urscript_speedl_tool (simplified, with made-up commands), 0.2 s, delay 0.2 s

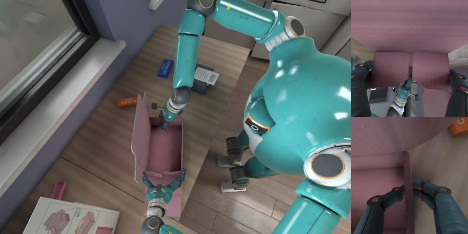R -96 796 394, -40 92 -2, 3 4 100, 3, tips 0 -9 141, 12 11 144, -12 12 145. L -81 782 170, 5 54 84, -100 -1 7, 126, tips 0 84 139, 12 -79 142, -12 -81 141. Base. Camera 824, -4 88 47, 100 4 0

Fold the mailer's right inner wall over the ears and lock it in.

right: speedl(in_tool([-0.004, -0.003, -0.012, -0.06, 0.74, -0.07]), a=5)
right: rq_move(255)
right: set_thumb([0.000, -0.051, 0.026])
right: set_index([0.000, 0.035, 0.020])
right: set_middle([0.000, 0.035, 0.020])
left: speedl(in_tool([0.000, 0.000, 0.000, 0.00, 0.00, 0.00]), a=5)
left: rq_move(0)
left: set_thumb([0.000, 0.016, -0.005])
left: set_index([0.000, -0.015, 0.000])
left: set_middle([0.000, -0.011, -0.001])
set_base([0.000, 0.000, 0.00])
